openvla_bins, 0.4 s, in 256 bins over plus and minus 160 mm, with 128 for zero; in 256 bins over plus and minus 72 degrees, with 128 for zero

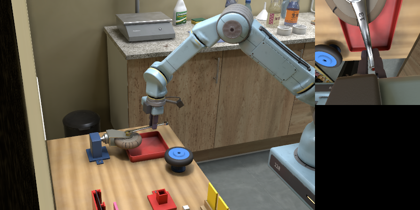R -13 74 1404, -8 90 42, -45 -41 80, 12. Base. Camera 795, 2 -89 -45

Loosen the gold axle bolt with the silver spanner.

103 115 154 129 85 106 0 128 128 128
